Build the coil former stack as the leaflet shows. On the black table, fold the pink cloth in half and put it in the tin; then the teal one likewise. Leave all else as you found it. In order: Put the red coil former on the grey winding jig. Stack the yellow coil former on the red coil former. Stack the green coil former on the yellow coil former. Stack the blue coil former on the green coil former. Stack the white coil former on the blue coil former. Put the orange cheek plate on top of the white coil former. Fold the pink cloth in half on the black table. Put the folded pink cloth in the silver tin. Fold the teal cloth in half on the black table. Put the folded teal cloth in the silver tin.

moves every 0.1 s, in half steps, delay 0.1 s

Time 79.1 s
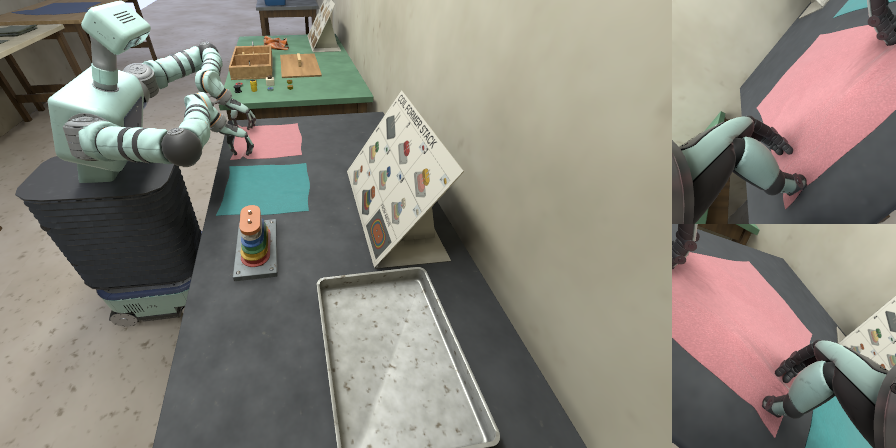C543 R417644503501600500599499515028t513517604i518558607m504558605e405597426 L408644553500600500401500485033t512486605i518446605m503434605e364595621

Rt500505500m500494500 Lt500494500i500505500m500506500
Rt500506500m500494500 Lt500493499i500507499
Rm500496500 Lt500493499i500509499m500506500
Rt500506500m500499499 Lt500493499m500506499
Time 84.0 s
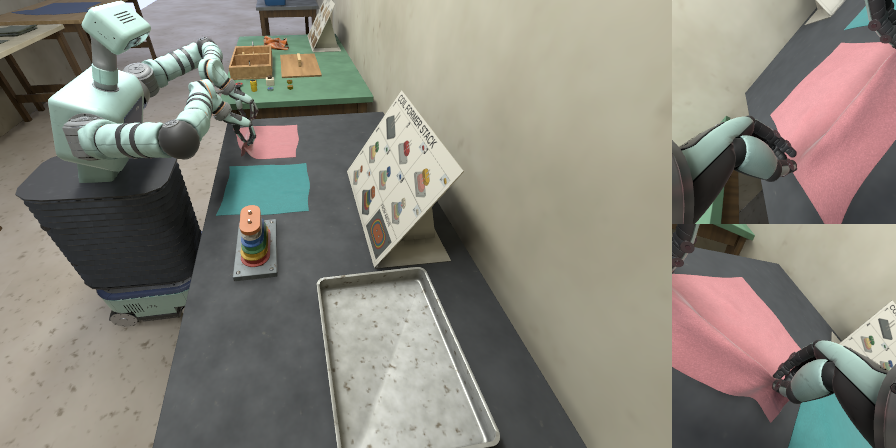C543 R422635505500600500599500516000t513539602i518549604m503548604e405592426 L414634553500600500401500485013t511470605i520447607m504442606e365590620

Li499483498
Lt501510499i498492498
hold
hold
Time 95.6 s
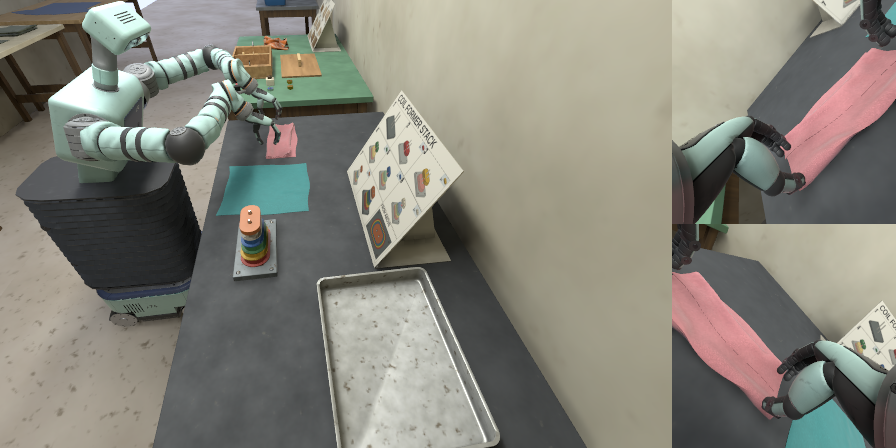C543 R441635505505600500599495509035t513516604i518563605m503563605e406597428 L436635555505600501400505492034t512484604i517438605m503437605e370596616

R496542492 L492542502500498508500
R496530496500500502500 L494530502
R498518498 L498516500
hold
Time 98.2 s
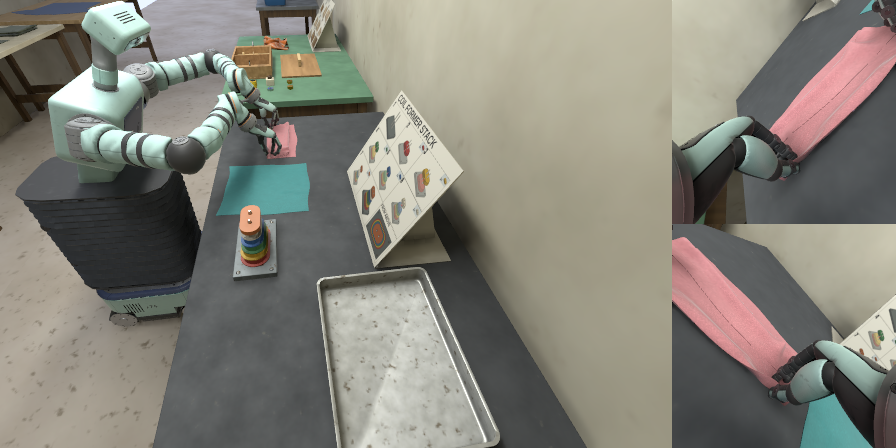C543 R441643503501600500600499509010t512531606i518548607m503559605e406603426 L435643555500600500400500490000t513469606i518458606m503456606e371600616

R502492502t501509499 L502492498t500489497i499507498m501503499
R508480502t501507499i500496499 L508480498t502480493i498512495m501505497
R516464503t501511495i499490497m500496499 L518464501t503472488i497516492m501507495
R518460503t502520491i498483494m500492498 L520460501
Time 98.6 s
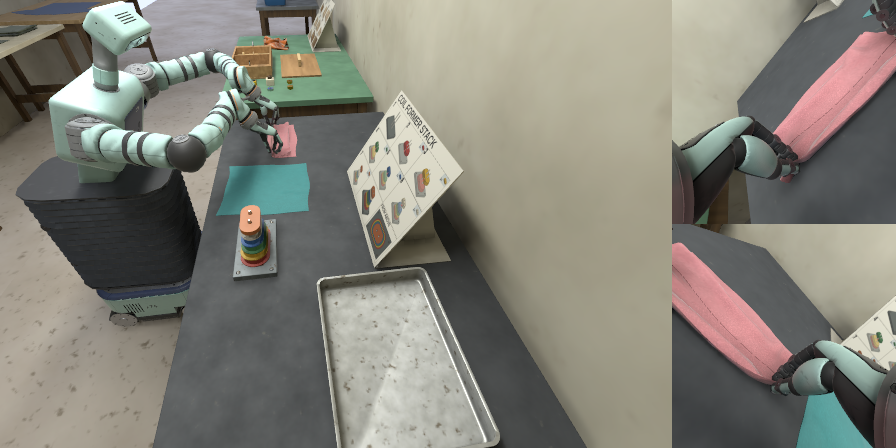C543 R443640503500600500600500509004t512537605i518548606m503559605e406602427 L437640555500600500400500490000t512468606i519459605m504459606e371599615

R516470503t503524489i498480492m500491498 L516470501
R512482501 L512482501
L504492500
hold
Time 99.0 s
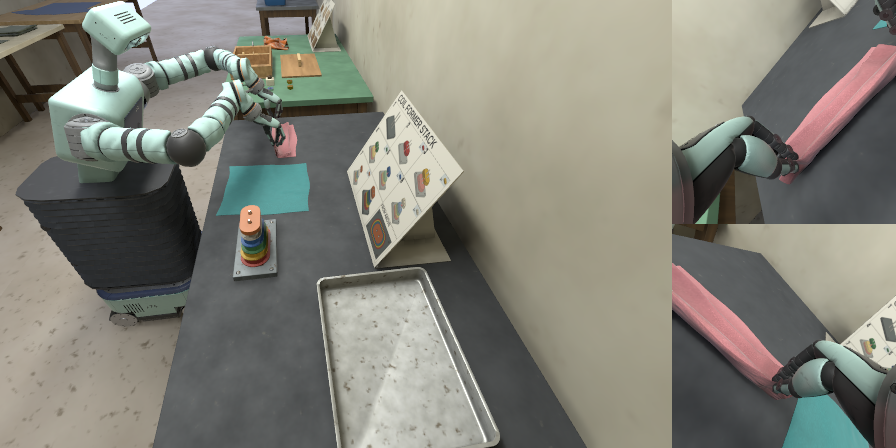C543 R447635504500600500600500509000t511539604i517546607m503551603e406598429 L440635555500600500400500490000t512467605i519459605m503459605e373597613

hold
hold
R498500500
hold
L498500502
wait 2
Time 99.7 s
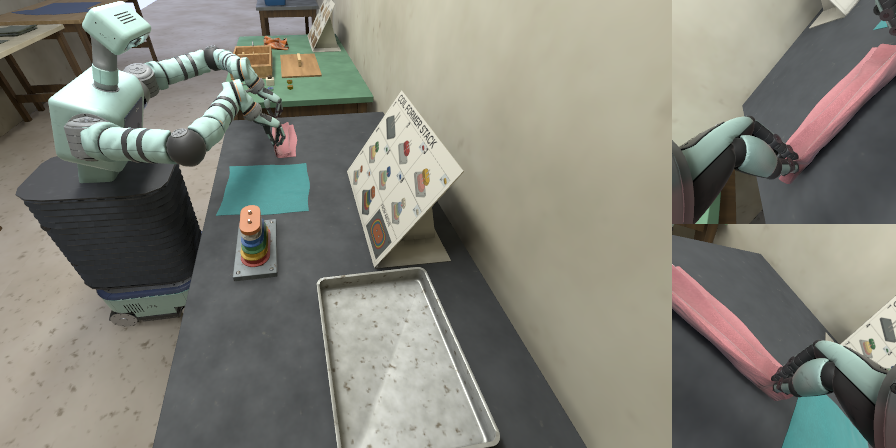C543 R447635504500600500600500509000t511539604i518546607m503552604e406598429 L440634555500600500400500490000t512467605i519459605m503459605e372596613

hold
R502488500 L502490500
R506474500 L506474500
R512450501 L512450501
R516428501 L516428501500500498500
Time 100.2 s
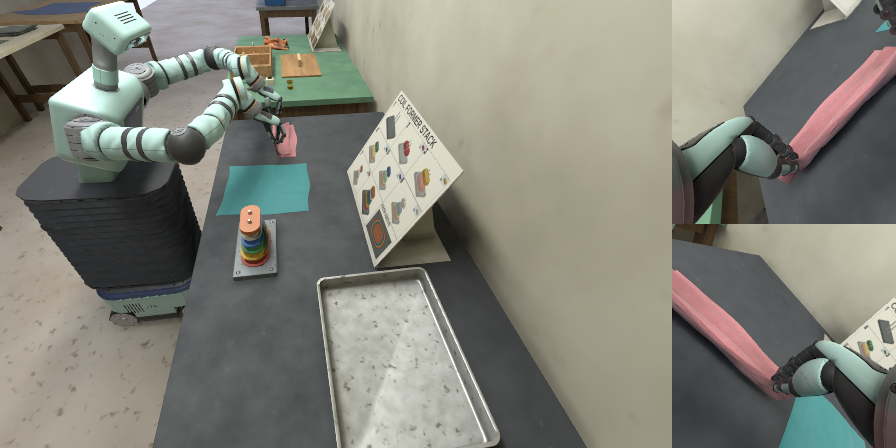C543 R447632504500600500600500509000t511539604i518546607m503552604e406597429 L441632555500600500400500490000t512467605i519459605m503459605e373595613

R516412501500500496500 L516410501500500494500
R514404501500500492500 L512404501500500492500
R506406500500500490500 L506406500502500490500
R500416498501500488500 L502416500503500488500
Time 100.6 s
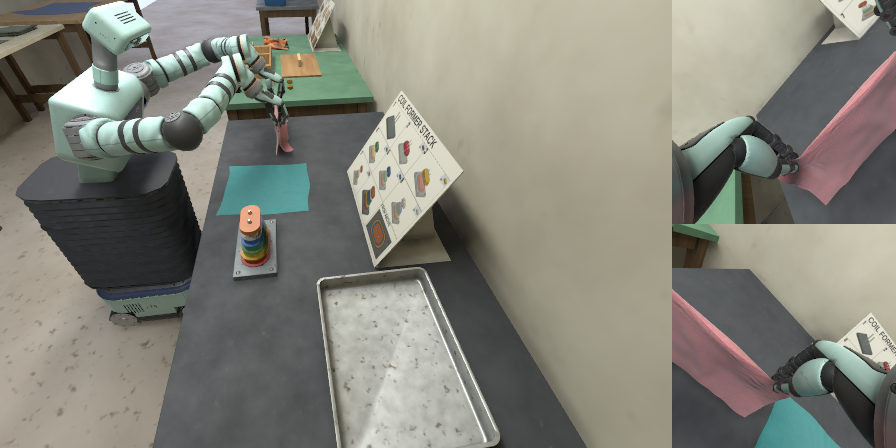C543 R451613505503600500600497509000t511539604i518546607m503552604e405588432 L445613556503600500401503490000t512467605i519459605m503459605e374587610

R498440498500500490500 L500440500500500490500
R498464500500500494500 L498464500
R500484500500500496500 L498484500500500498500
hold
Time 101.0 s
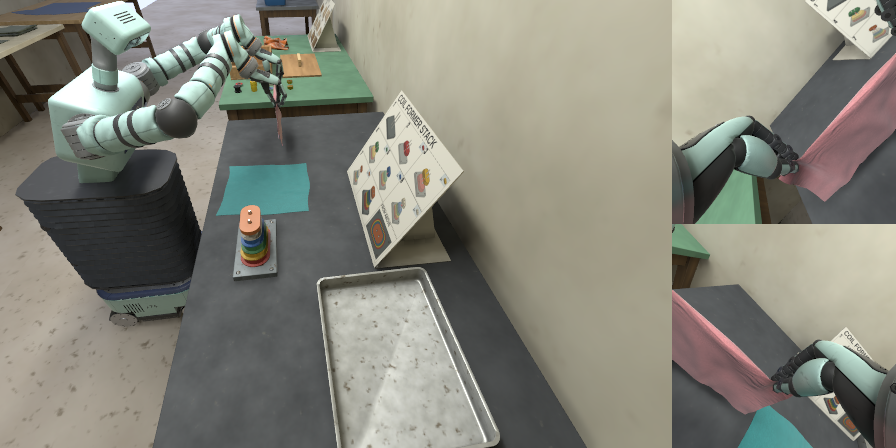C543 R452600504509600501599491510000t511539604i518546607m503552604e404581433 L445600556509600501401509490000t512467605i519459605m503459605e373581608

hold
hold
hold
hold
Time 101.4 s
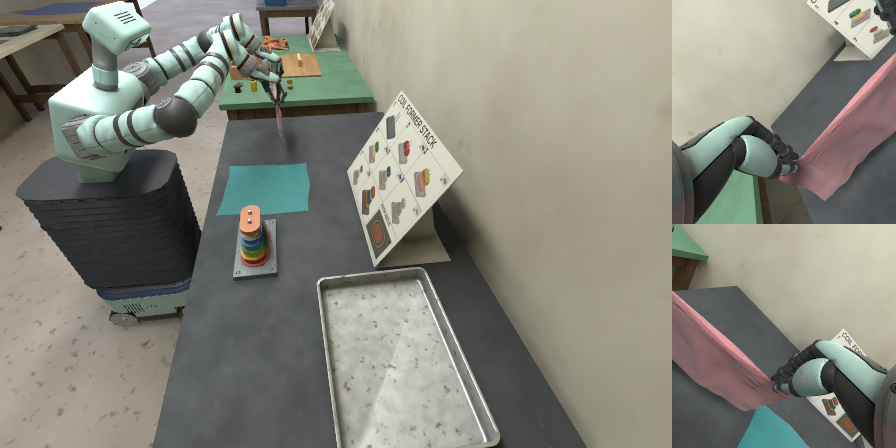C543 R452599504510599501599490510000t511539604i518546607m503552604e404581433 L445599556510600501401510490000t512467605i519459605m503459605e373581608

hold
hold
hold
hold
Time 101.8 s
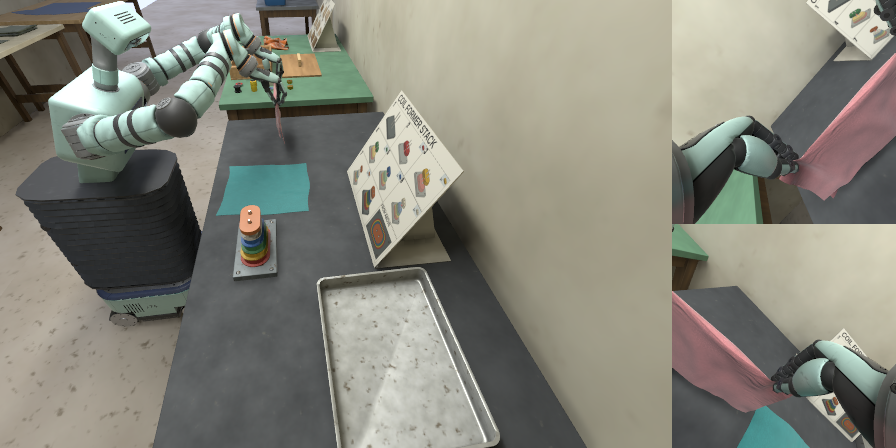C543 R452599504510599501599490510000t511539604i518546607m503552604e404581433 L445599556510600501401510490000t512467605i519459605m503459605e373581608

B500496500
B501491500
B502486500
B502481500
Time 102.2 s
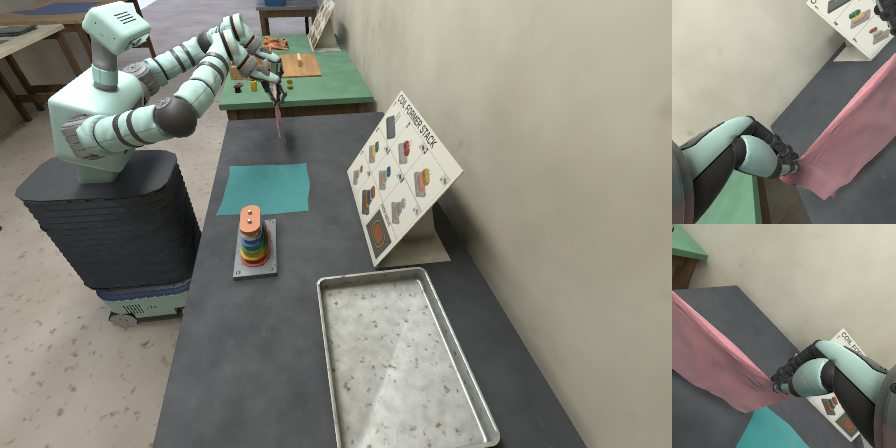C543 R452599503510599501599490510000t511539604i518546607m503552604e404581431 L446599554510600501401510490000t512467605i519459605m503459605e373581607

B502475500
B503470500
B504465500
B504461500
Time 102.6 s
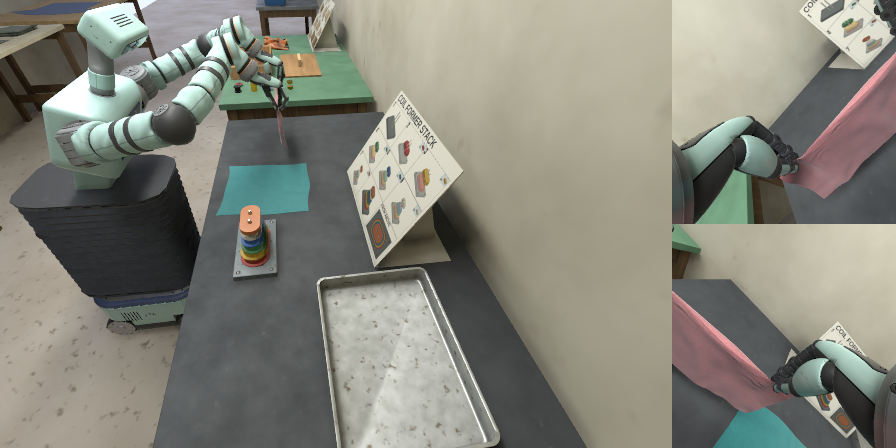C543 R455599493510599501599490510000t511539604i518546607m503552604e407581421 L448599544510600501401510490000t512467605i519459605m503459605e376581596

B504456500
B504452500
B505448500
B506445500
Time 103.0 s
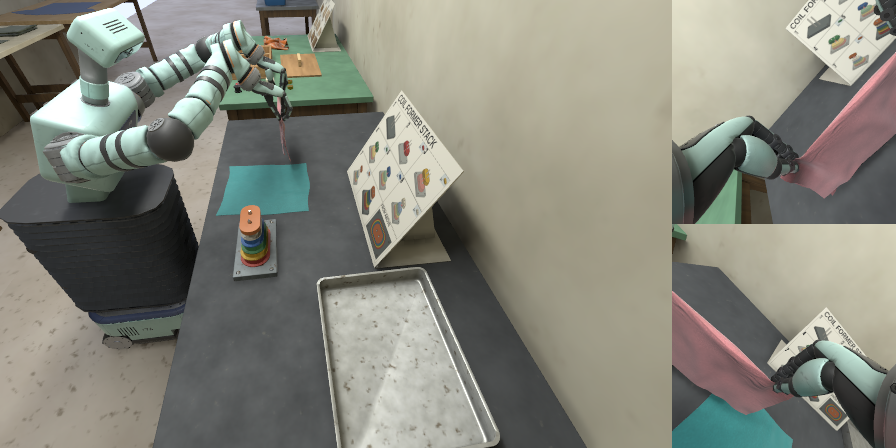C543 R459599474510599501599490510000t511539604i518546607m503552604e412581402 L453599525510600501401510490000t512467605i519459605m503459605e381581578

B506441500
B506438499
B506435499
B507433500
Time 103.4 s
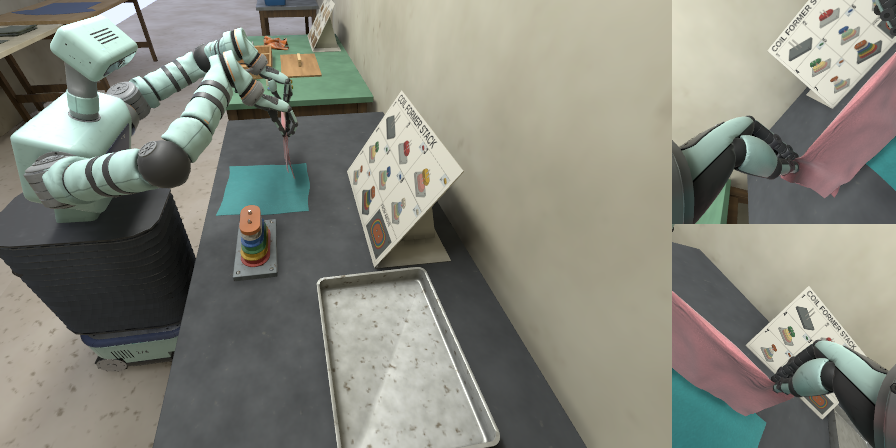C543 R466599449510599501599490509000t511539604i518546607m503552604e418581377 L459599500510600501401510490000t512467605i519459605m503459605e387581552

B507432500
B507430500
B507428500
B507427500
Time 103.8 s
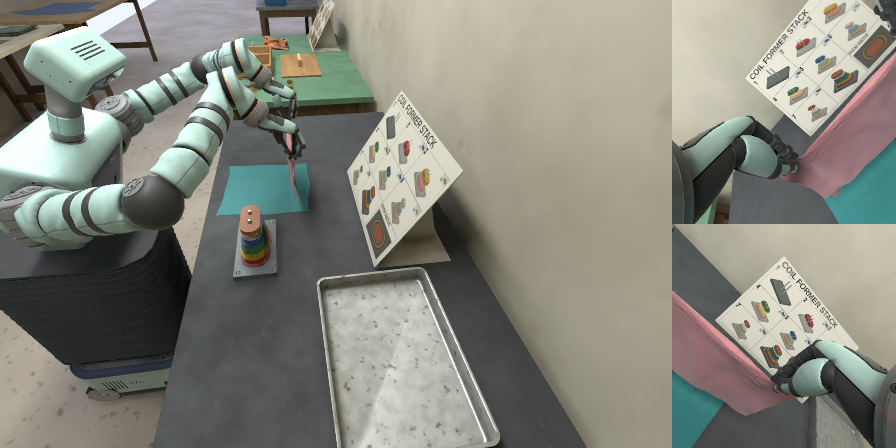C543 R473599419510599501599490509000t511539604i518546607m503552604e425581347 L467599470510600501401510490000t512467605i519459605m503459605e394581523

B507427500
B507427500
B507428499
B507429499
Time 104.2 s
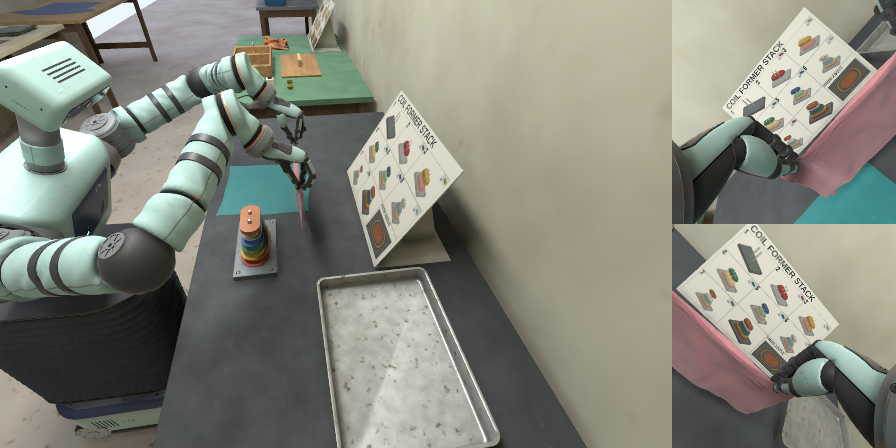C543 R481599387510599501599490509000t511539604i518546607m503552604e433581316 L475599438510600501401510490000t512467605i519459605m503459605e402581491

B507430500
B507431500
B507434500
B507436500
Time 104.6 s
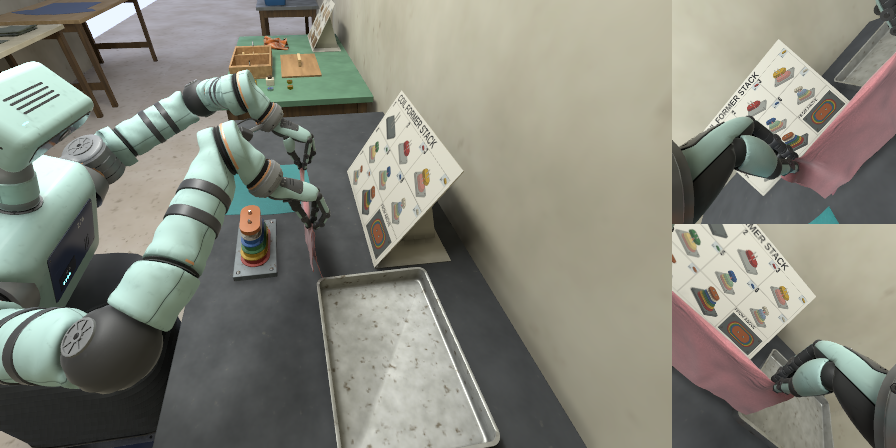C543 R488599356510599501599490509000t511539604i518546607m503552604e440581285 L482599407510600501401510491000t512467605i519459605m503459605e410581461

B506439500
B505442500
B505446500
B505450500
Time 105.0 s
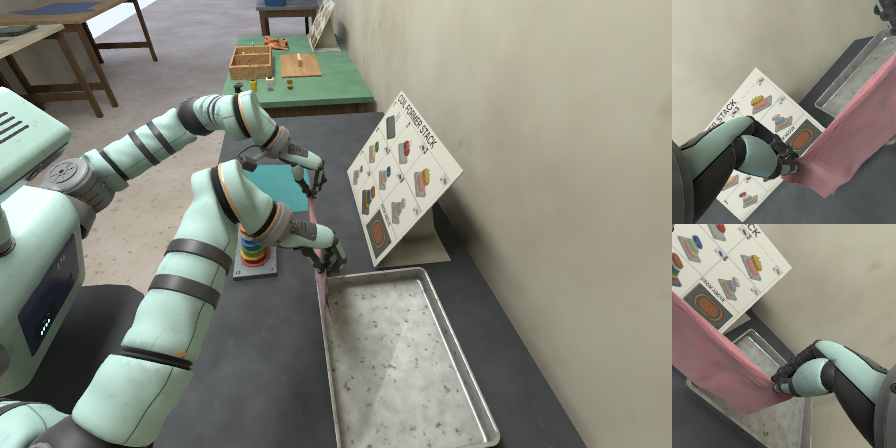C543 R495599330510599501599490509000t511539604i518546607m503552604e447581259 L489599381510600501401510491000t512467605i519459605m503459605e416581434

B505453500
B504457500
B504462499
B503467499
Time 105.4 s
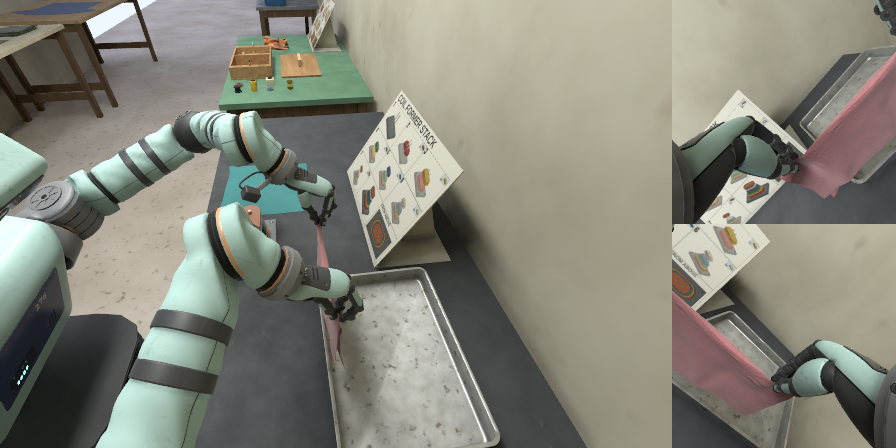C543 R500599309510599501599490509000t511539604i518546607m503552604e452581238 L494599360510600501401510491000t512467605i519459605m503459605e421581413

B503472500
B502477500
B502482500
R496500502 B501488500
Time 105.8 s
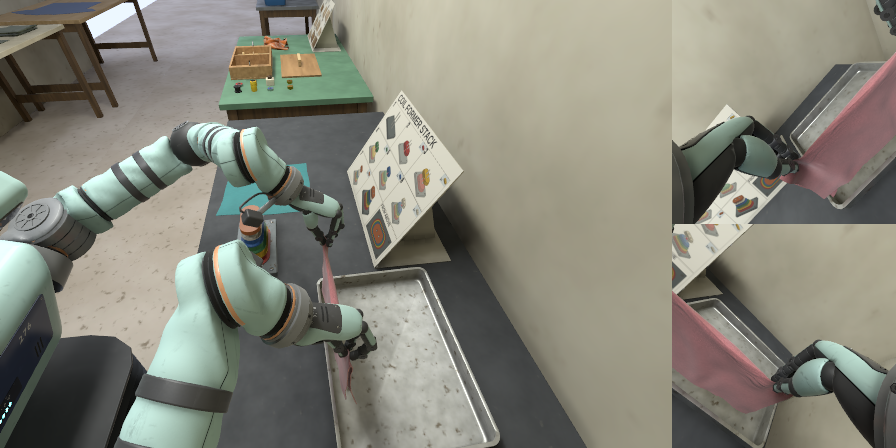C543 R503599296510599501599490509000t511539604i518546607m503552604e455581225 L497599347510600501401510491000t512467605i519459605m503459605e425581401

B501493500
hold
hold
hold
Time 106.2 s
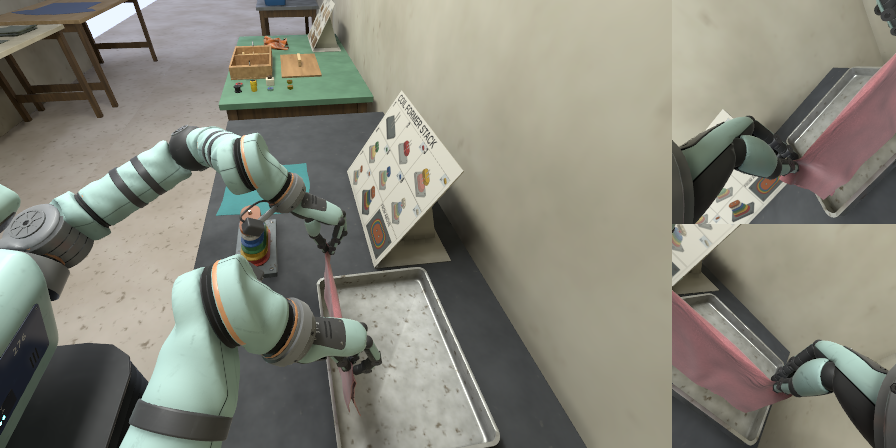C543 R504599293510599501599490509000t511539604i518546607m503552604e456581222 L498599344510600501401510491000t512467605i519459605m503459605e426581397

hold
hold
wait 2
R510500498500500498500 L508500500500500498500
R524502499500498494500 L522502499500498494500
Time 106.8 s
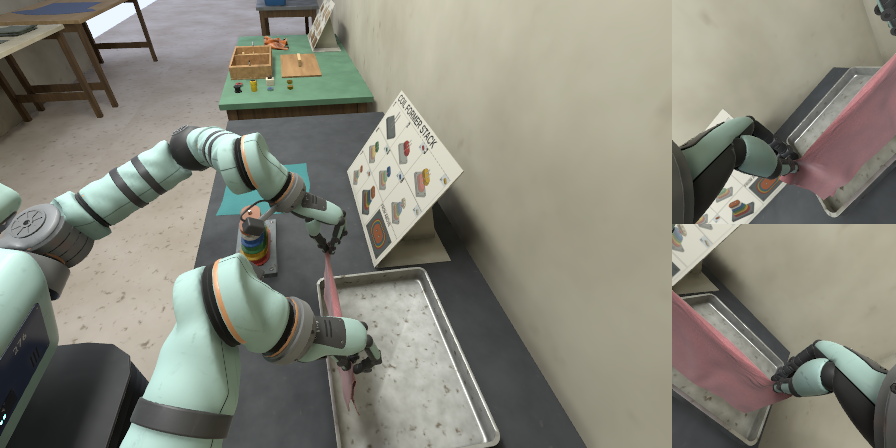C543 R504599293510599501599490509000t511539604i518546607m503552604e456581222 L498599344510600501401510491000t512467605i519459605m503459605e426581397

R546504498501498488500 L546504498503498488500
R568506497503498482500 L566506499503498482500
R584508498503496478500 L580506498503496478500
R594508498503496476500 L588508498503496474500
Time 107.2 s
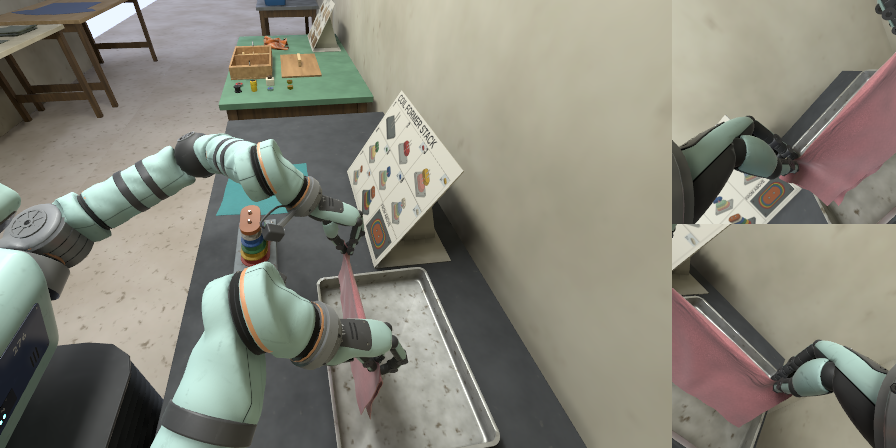C543 R514600293518598502598482510000t511539604i518546606m503552604e457585224 L508600344517598502402517490000t512467605i519459605m503459605e429584393

R596510498503496474500 L590512498503496472500
R590516498503496472500 L586516500503496472500
R570540499503496474500 L568538501503496474500
R546560500503498476500 L544560500503498476500
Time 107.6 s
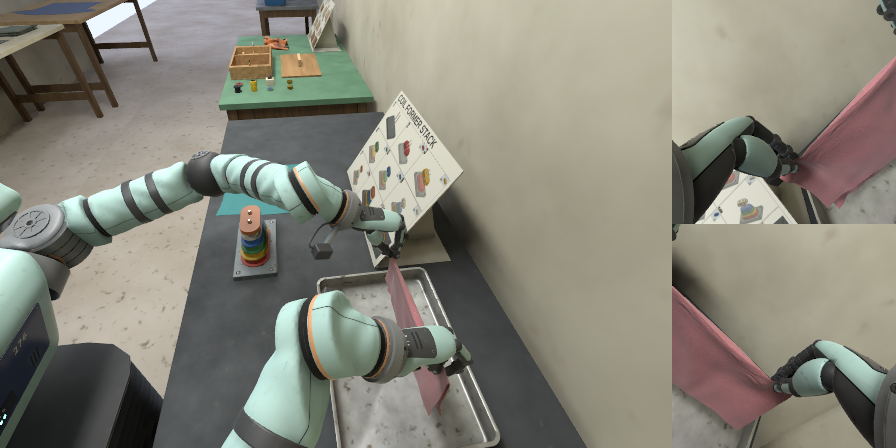C543 R536602293535594504593465513000t511539604i518546606m503552604e459592228 L528602344535594505407535487000t512467605i519459605m503459605e436590385

R516568501503498484500 L516570501503500484500
R490570498502500492500e499538478 L490570500e495534518
R472564495502500500500 L470564497500500500500
R460556494500500506500 L460558494500500506500
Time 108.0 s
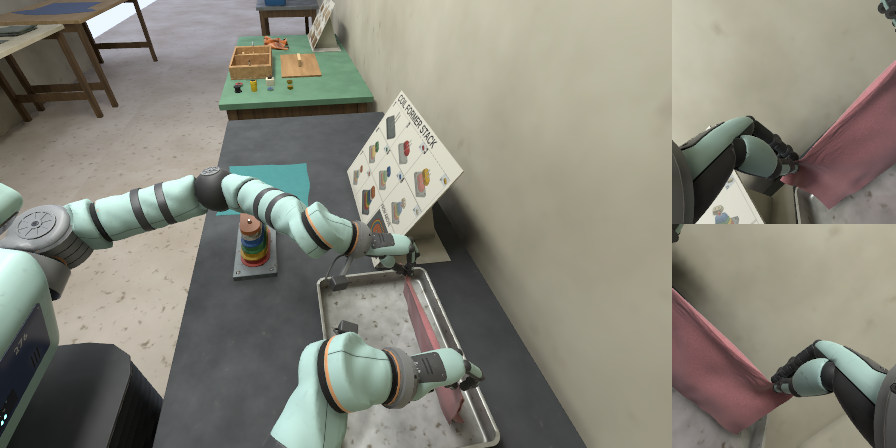C543 R541616293545589506588455513000t510539604i518546606m503552604e460601225 L534616344545589507412545487000t512467605i519459605m503459605e436599386

R456556492497500512500 L456554494497500512500
R456556494497500514500 L456554494497500514500
R458550494497500514500 L458550494497500514500
R462544494497500514500 L462544494499500514500
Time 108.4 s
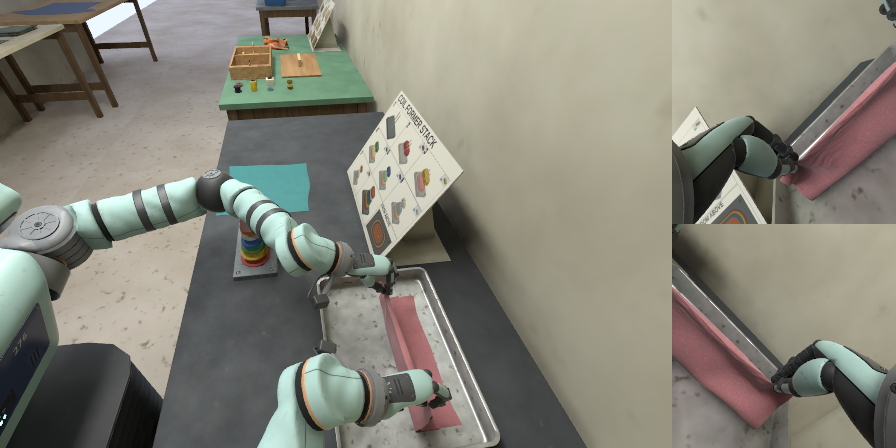C543 R532629292539592506591461514000t510539604i518546606m503552604e459607220 L525629343539592506409539486000t512467605i519459605m503459605e434604391

R468540495497500514500 L466540495499500514500
R472536495499500512500e496504492 L472536497497500512500e496506506
R476528497500500510500 L476530497498500510500e496502506
R480520497500500508500i498482492 L482522497500500508500
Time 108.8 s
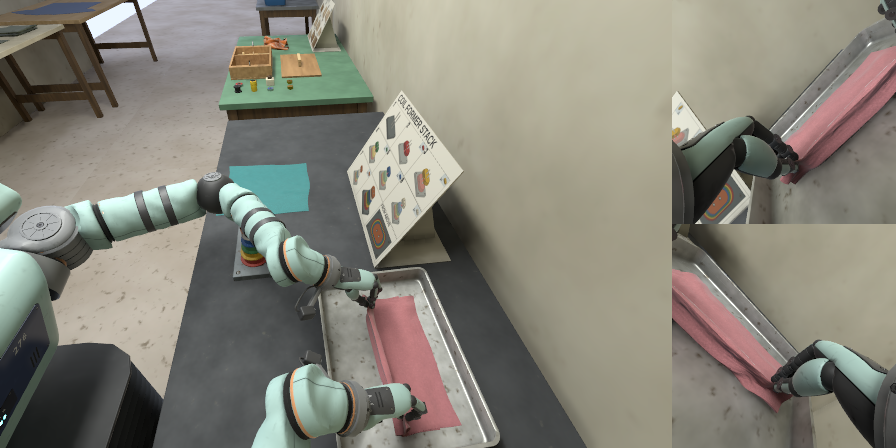C543 R525638290530595504594470514000t510539604i518546606m503552604e458609217 L517638341530595504406530486000t512467605i519459605m503459605e433607393

Rt504512495i499489495m501500500 L490512498500500504500t502483493i497509496m501501498
Rt503494500i500504500m500504501 L496502500t501500498i499493501m500490500
Rt502484500i499513499m500507501 Lt501512499i500484500m500483501
Rt502480500i499515499m500506501 Lt501514500i500483500m500484501
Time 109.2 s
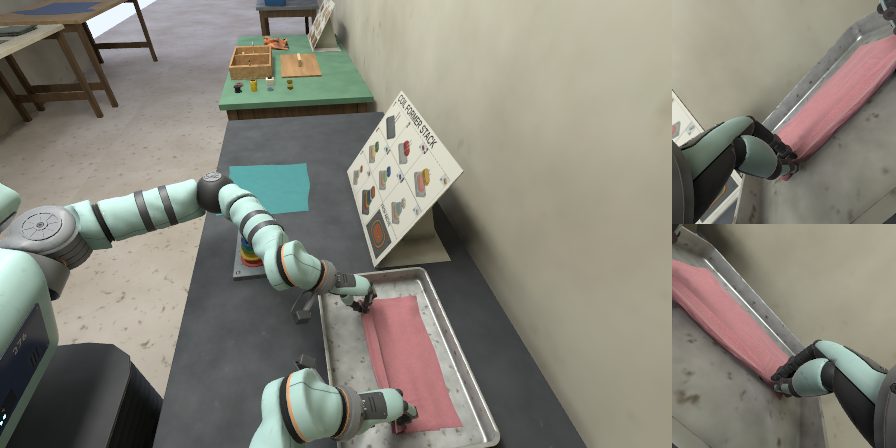C543 R523641290526596504595473514000t510539604i519547606m504553604e458610217 L515641341526596504405527486000t511467605i517457606m503456605e432607393

Rt501482500i499511499m500504501 Lt500513500i500486499
Rt500491500i500504499 Lt500506500i500494500m500496500
Li500499500
Ri500499500
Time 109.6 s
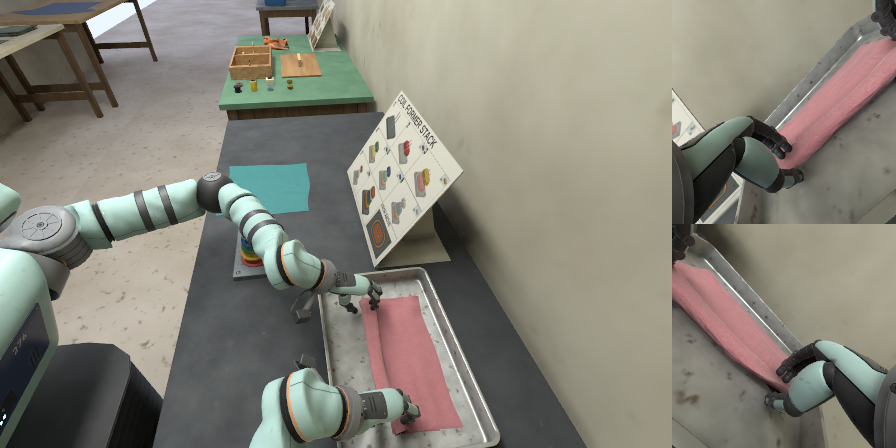C543 R523641290526596504595473514027t513520604i518560605m504559605e458610217 L515641341526596504405527486026t512480604i518441605m503441606e432607393

hold
Rt500501500
R496498500 L498498500
R496488500 L498486500
R496472500 L496472500
R490450498 L488452497500500502500
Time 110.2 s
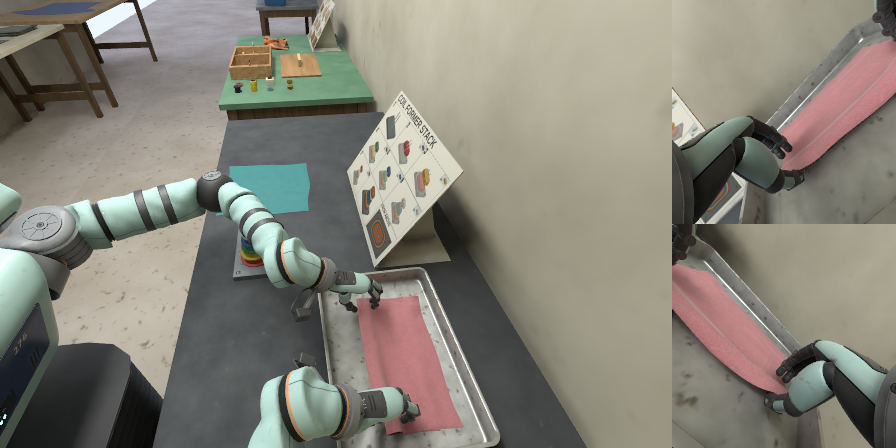C543 R522639290526596504595473514026t513520604i518559605m504559605e458609217 L515639341526596504405527486027t513480604i518441605m503441606e432606393

R478434497498500504500t500497500i500503500m500503500 L478434497500500504500t500503500i500497500m500498500
R458428494498500510500t500491500i500509500m500509500 L458426494500500508500t500508500i500492500m500492500
R438430491497500514500t500487500i500513500m500513500 L438430491497500512500t500513500i500487500m500487500
R422436489497500516500t500489500 L423436487497500516500
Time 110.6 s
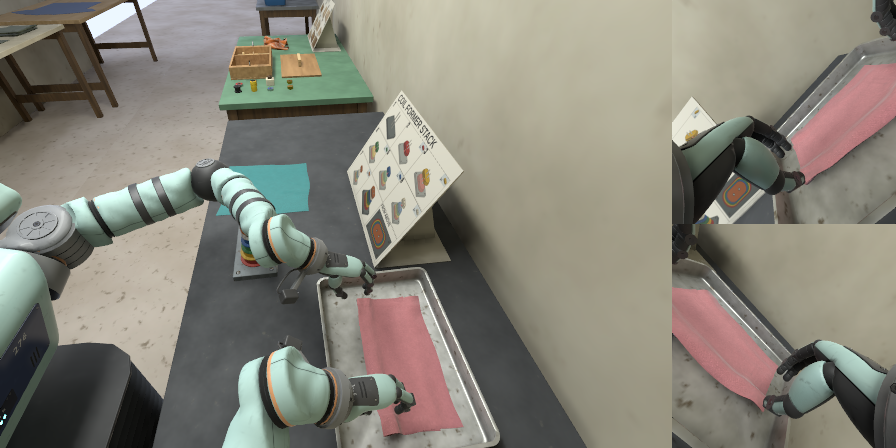C543 R516625289522598503596478514036t513516604i518564605m504564605e457602216 L508625340522597503404522485035t513484604i518437606m503437606e431599395

R417442486497500518500 L417442486497500518500
R421448486497500518500 L420448488497500520500
R428454491497500518500 L430454491497500518500
R448466494497500514500 L448468492499500512500
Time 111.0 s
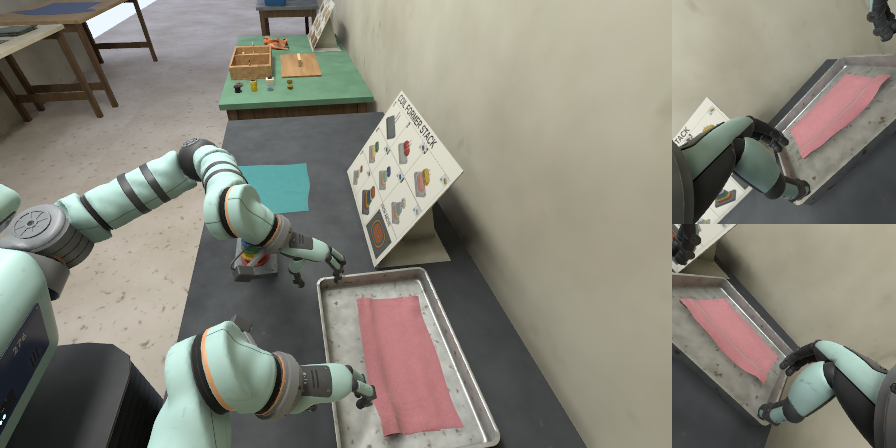C543 R499613286510599502598490515052t513507604i518572605m504572605e455591211 L491613338510599501402510485053t513493604i518428605m503428605e428588398

R468480495498500508500 L468480495500500508500
R484492497 L484490497
hold
L498500500500500502500
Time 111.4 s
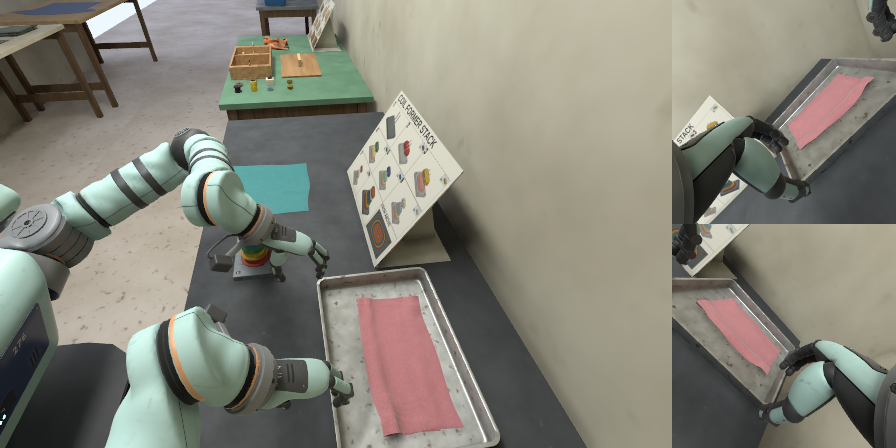C543 R493609286505600501599495515053t513507604i518572605m504572605e454585210 L485609337506600501401506485053t513494604i518428605m503428605e426583398

hold
hold
hold
B499504500
B498510499
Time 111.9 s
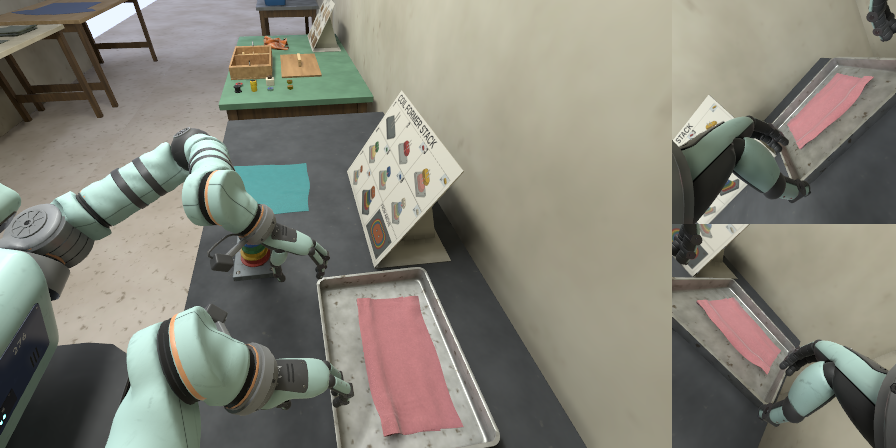C543 R493609286505600500599495515053t513507604i518572605m504572605e454585210 L485609337505600501401505485053t513494604i518428605m503428605e426583398

B497517499
R496498504500500500500 B496524499
B495530498
B494536497
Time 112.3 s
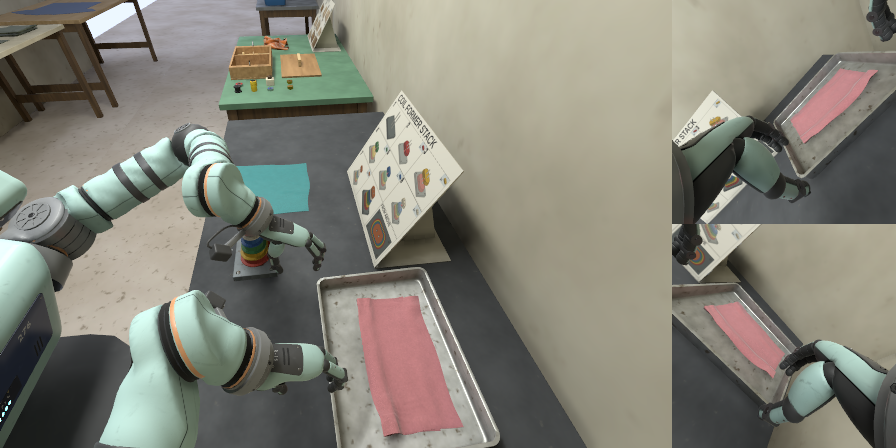C543 R490609292505600501599495515053t513507604i518572605m504572605e451585217 L483609343505600501401505486053t513494604i518428605m503428605e424583404

R498500502 B493542497
B492548497
B491553497
B490557496
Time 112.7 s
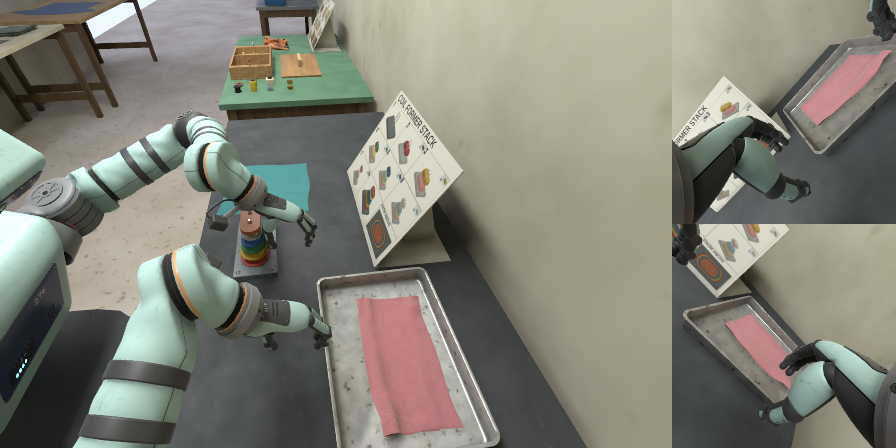C543 R485609308505600501599495514053t513507604i518572605m504572605e445585233 L478609359505600501401505486053t513494604i518428605m503428605e419583421

B490561496
B489564496
B489566496
B489568496
